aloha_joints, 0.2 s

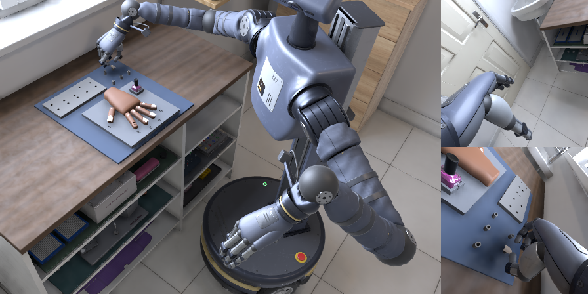R joints 11 62 3 86 78 -67 -42, 521 -519 34, 9 -13 -99, 85 53 1, 11, tips 18 28 107, 17 65 108, 6 43 74, -10 40 66, -21 39 60. L joints -27 67 67 127 83 -97 15, 351 458 232, 0 0 -100, -100 0 0, 96, tips 15 12 123, 21 -106 124, 4 -106 125, -13 -107 122, -28 -104 102. Torso joints 579. Base. Camera 622 866 1032, -27 -63 -73, -95 31 8
[-0.467, 1.172, 1.174, 2.213, 1.450, -1.697, 0.270, 1.00, 0.015, 0.012, 0.123, 0.021, -0.106, 0.124, 0.004, -0.106, 0.125, -0.013, -0.107, 0.122, -0.028, -0.104, 0.102, 0.200, 1.088, 0.050, 1.502, 1.359, -1.177, -0.731, 0.12, 0.018, 0.028, 0.107, 0.017, 0.065, 0.108, 0.006, 0.043, 0.074, -0.010, 0.040, 0.066, -0.021, 0.039, 0.060, 0.579, 0.000, 0.000, 0.000]

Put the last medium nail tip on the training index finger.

[-0.467, 1.172, 1.174, 2.213, 1.450, -1.697, 0.270, 1.00, 0.015, 0.012, 0.123, 0.021, -0.106, 0.124, 0.004, -0.106, 0.125, -0.013, -0.107, 0.122, -0.028, -0.104, 0.102, 0.191, 1.081, 0.046, 1.504, 1.346, -1.164, -0.733, 0.12, 0.018, 0.028, 0.106, 0.018, 0.064, 0.107, 0.006, 0.043, 0.074, -0.010, 0.041, 0.065, -0.021, 0.039, 0.060, 0.579, 0.000, 0.000, 0.000]
